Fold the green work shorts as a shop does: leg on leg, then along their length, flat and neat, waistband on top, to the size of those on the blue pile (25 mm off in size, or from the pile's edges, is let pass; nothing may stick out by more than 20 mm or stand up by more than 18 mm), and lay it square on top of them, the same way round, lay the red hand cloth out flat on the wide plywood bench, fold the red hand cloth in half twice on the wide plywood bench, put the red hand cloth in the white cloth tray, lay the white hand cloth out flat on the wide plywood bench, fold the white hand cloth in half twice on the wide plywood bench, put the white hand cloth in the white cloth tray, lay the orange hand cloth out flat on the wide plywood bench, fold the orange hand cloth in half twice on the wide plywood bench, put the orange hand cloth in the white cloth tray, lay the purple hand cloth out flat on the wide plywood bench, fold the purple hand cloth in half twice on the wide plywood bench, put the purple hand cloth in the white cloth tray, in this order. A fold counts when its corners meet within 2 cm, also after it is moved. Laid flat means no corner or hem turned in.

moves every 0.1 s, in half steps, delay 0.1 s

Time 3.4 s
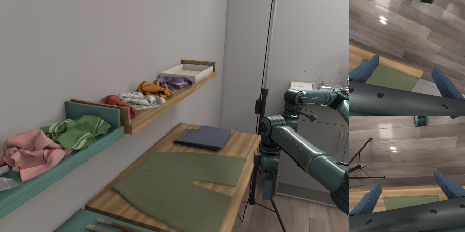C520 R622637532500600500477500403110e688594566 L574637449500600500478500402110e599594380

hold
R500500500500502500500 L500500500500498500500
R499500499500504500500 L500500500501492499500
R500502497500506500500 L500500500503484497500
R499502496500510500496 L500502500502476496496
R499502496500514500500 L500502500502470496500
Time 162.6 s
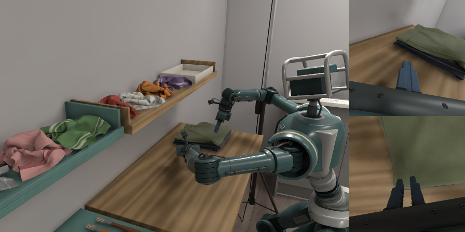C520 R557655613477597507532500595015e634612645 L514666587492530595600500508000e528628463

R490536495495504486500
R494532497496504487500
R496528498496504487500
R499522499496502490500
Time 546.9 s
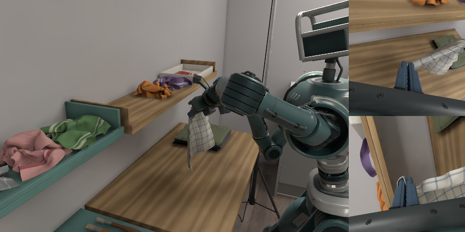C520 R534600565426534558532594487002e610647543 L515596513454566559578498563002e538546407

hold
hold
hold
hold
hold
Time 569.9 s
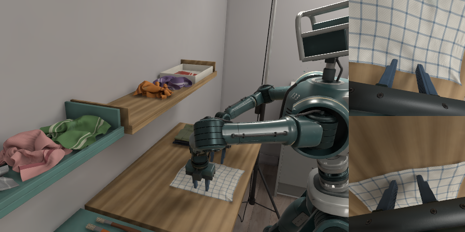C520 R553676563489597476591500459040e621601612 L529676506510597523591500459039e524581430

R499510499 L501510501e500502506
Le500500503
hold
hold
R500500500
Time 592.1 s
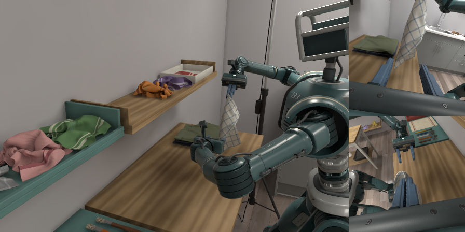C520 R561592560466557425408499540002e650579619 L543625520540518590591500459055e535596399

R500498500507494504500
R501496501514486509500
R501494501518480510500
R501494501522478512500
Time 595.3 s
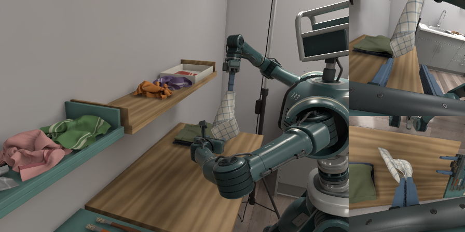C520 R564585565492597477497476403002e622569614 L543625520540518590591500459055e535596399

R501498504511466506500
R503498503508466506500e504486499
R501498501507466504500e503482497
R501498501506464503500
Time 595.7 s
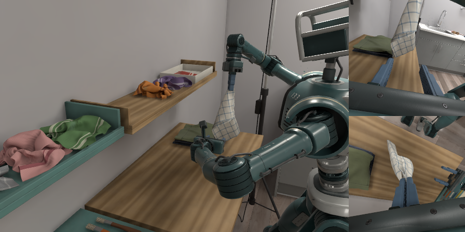C520 R564585566493598482523485404002e623565614 L543625520540518590591500459055e535596399

R501498501507464502500e499484496
R501498504507464502500
R503498503506466503500e503486497
R501498501506466503500e503484497
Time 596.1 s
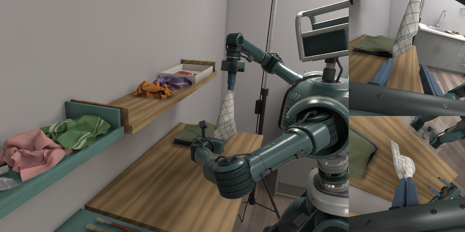C520 R564584567496599486549490413002e622562613 L543625520540518590591500459055e535596399

R500498503506464503500e502482496
R500498503507464502500
R500500503507466502500e499488496
R500500503506464503500e504484496
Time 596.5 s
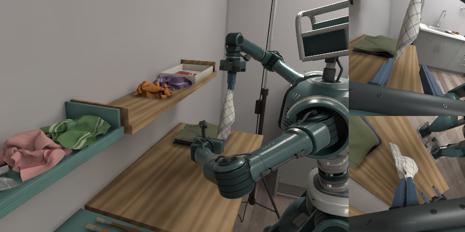C520 R564584567498599490571494429002e622559612 L543625520540518590591500459055e535596399

R503498503506464503500
R503498503506466503500
R500500503506468503500e500490497
R500500503504476502500
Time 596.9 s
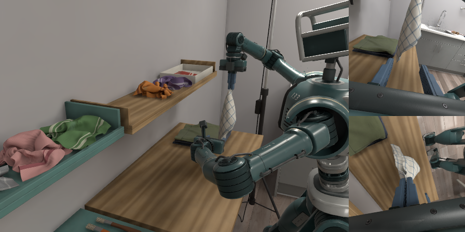C520 R565584568498600493587499450002e623557611 L544625520540518590591500459055e535596399

R500500500503486500500e506486497
hold
R500500500500498500500
hold
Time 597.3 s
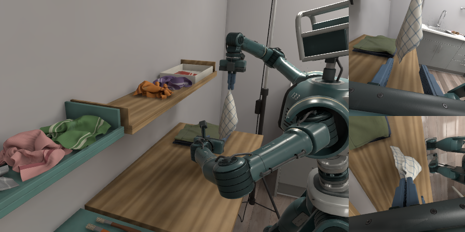C520 R565584568498600495591500459002e623554611 L543625520540518590591500459055e535596399

hold
hold
hold
hold
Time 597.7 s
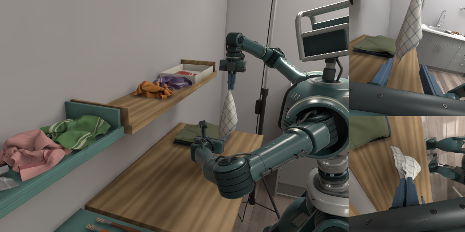C520 R565584568498600495591499459002e623554611 L543625520540518590591500459055e535596399

hold
hold
hold
hold
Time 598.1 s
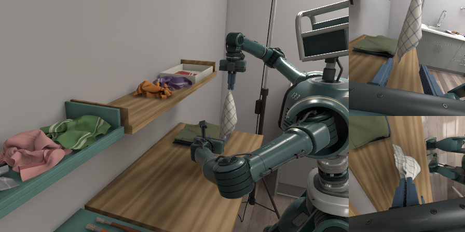C520 R565584568498600495591499459002e623554611 L543625520540518590591500459055e535596399

hold
hold
R500498500500494500500
R500498500500488500500 L500502500501500499500
R500500500500480500500 L499506501
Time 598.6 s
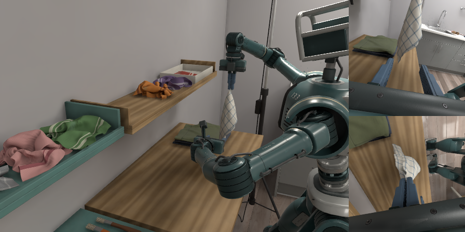C520 R565584568498600495592499462002e623554611 L543625520540517590591500459055e535596399

R500502500500470500500 L499508501504502499500
R500500500500466500500 L499510501504502499500
R499500499500466500500e501494499 L497512500504500499497
R499500499500464500500 L499508501504500499497
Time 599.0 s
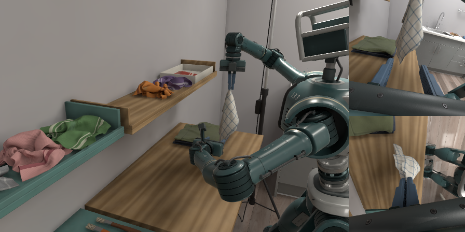C520 R565584568500600495599499483002e622555611 L543627520541515590591500459055e536599400

R500498500501464501500 L499508501504502499500
R500500500500464500500e501496499 L499510501
R500500500500464500500e506488497 L500510503503500497500
R500500500500464500500 L500508503504500499500
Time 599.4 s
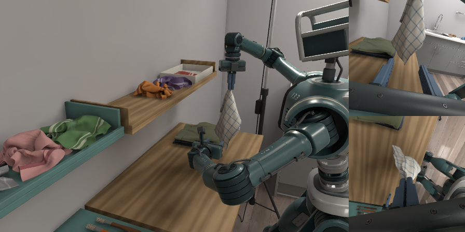C520 R565584568501600495599499511002e622554610 L543629521542512590591500458052e536601401

R500500500500464500500 L499508501504502499500
R500500500500464500500e497500500 L497510503503502497500
R500500500500466500500e500492497 L499510501503500497500
R500500500500466500500 L499508501504500499500
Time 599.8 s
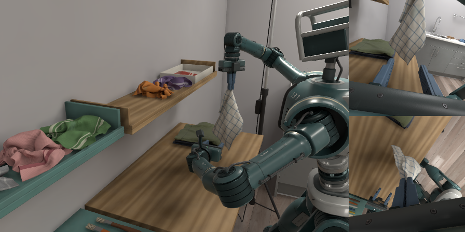C520 R565584568502600496593499537002e622554610 L543631521543508590590500457052e537604402

R500500500500464500500e500494497 L500506503504502499497
R500500500500464500500 L500508503504502499500
R500500500500464500500 L499508501504500499500
R500500500500464500500e503492497 L500508503503500497500
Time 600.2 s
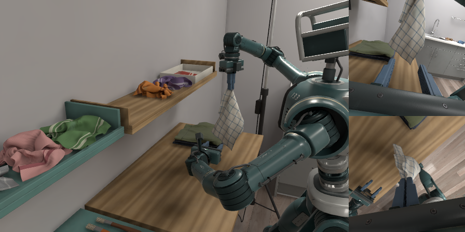C520 R565584568504600496579499561002e622552610 L542632521544505590590500456049e537607403

R500500500500466500500e507482496 L498508504503502497500e497504508
R500498500499466501500 L498506504504502499500
R500500500500464500500 L500506503
R501500501500464500500 L500508503503500497500
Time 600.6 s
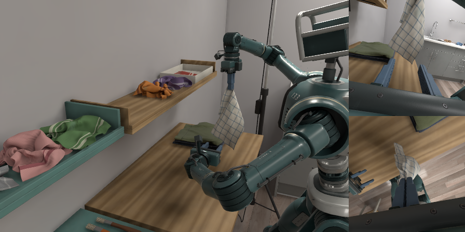C520 R565584568504600497560500580002e622551609 L542634522545502589590500455049e537609405

R500500500500464500500e501494499 L498506504504502499500
R500500500500464500500 L500506506504502499500
R500500500500464500500 L500506506504502499497
R500500500500464500500e503492497 L501506504503502497497
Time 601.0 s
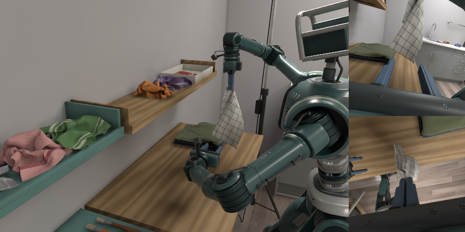C520 R565584568505600499535499594002e621551609 L542635523546499589589500454047e537611406

R500500500500466500500e506484495 L501506507503502497500
R500498500500466500500 L501506507504500499500
R500500500500464500500 L501506507504500499500
R500502500500464500500e499502501 L501506507503502497500
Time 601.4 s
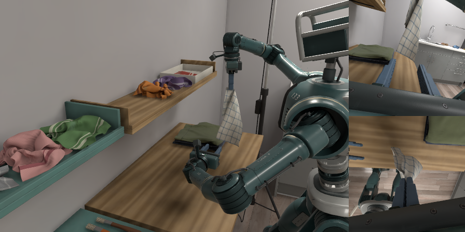C520 R565584568505600500509499600002e621549608 L542637525546495589589500454046e538613408

R500500500500464500500 L501506507503502497500
R500498500500464500500 L501506507504502499500
R500500500500464500500 L501506507504502499500
R500500500500466500500 L501504507503502497500
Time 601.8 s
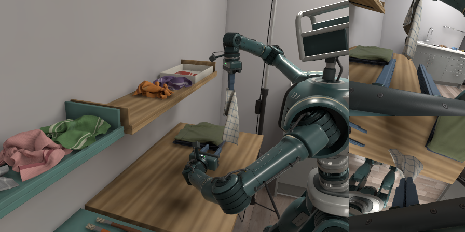C520 R565584568505600502481499598002e621550608 L543638526548492588588500452046e538616411

R500500500500468500500 L501504507503500497497
R500500500500476500500
R500500500500486500500e506496500 L501502504503500500500
R500500500500494500500
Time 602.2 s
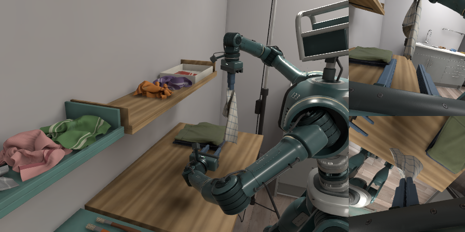C520 R565584568505600503461499592002e620552608 L543639527548490587588500452043e538618413

hold
hold
hold
hold
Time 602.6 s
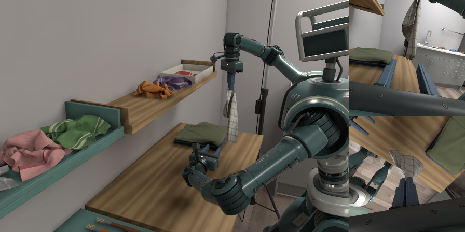C520 R565584568505600503460499592002e620551608 L543639528548489587588501452043e538618413

hold
hold
hold
hold
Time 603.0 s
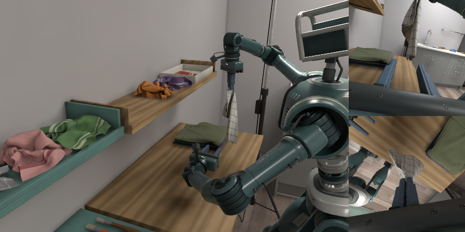C520 R565584568505600503460499592002e620551608 L543639528548489587588501452043e538618413

hold
hold
hold
hold
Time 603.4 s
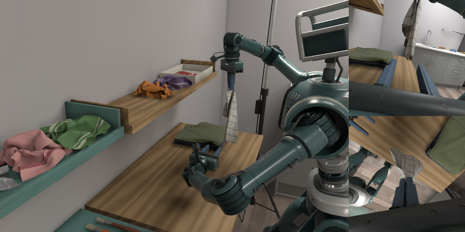C520 R565584568505600503460499592002e620551608 L543639528548489587588501452043e538618413

hold
hold
hold
hold
hold
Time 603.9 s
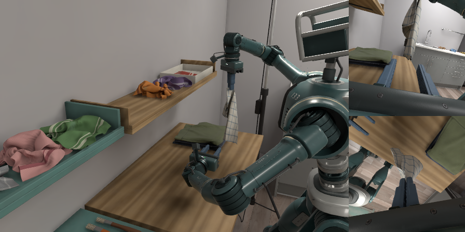C520 R565584568505600503460499592002e620551608 L543639528548489587588501452043e538618413

hold
hold
hold
hold
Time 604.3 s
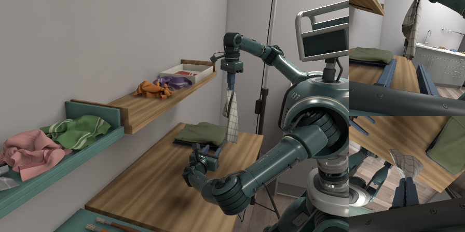C520 R565584568505600503460499592002e620551608 L543639528548489587588501452043e538618413

hold
hold
L507500504499498499500
L517498512499494499503
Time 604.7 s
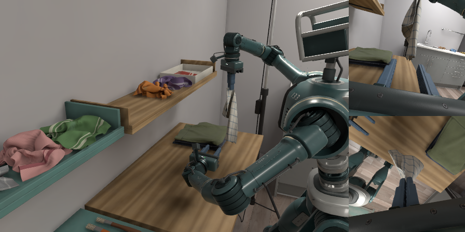C520 R565584568505600503460499592002e620551608 L543639528548489587588500452043e538618413

L528498521500488500500
L534496528500484500500
L537496531500482500500
L539498532500482500500
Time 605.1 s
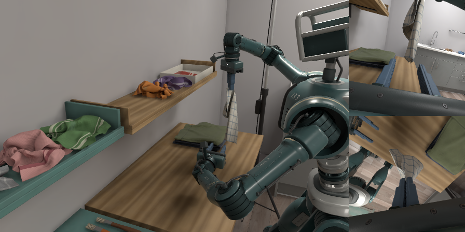C520 R565584568505600503460499592002e620551608 L549638533539489591592500461046e541621412

L539498530500482500500
L537496528500484500500
L529496522500488500500
L519498515500492500500
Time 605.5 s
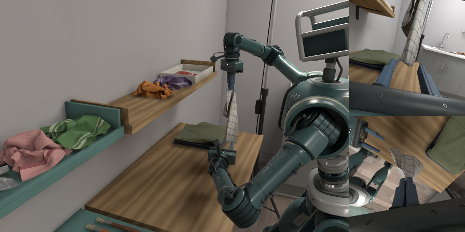C520 R565584568505600503460499592002e620551608 L558638540527490596596500473046e546629413

hold
R500500500500498500500 L501500501500498500500
hold
hold
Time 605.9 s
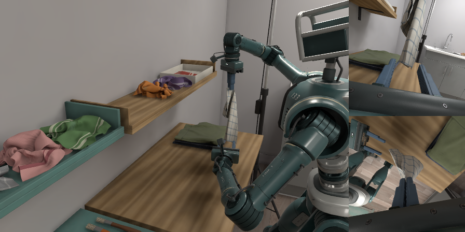C520 R565584568505600503459499591002e620551608 L559638541524490596597500476046e548631414

L498500507
L498500513
L498498518
L501496521
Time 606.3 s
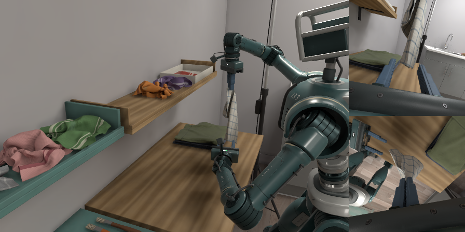C520 R565584568505600503459499591002e620551608 L559638543524490596597500476046e548632415

L502498523
L502498523
L504498519
L505498514
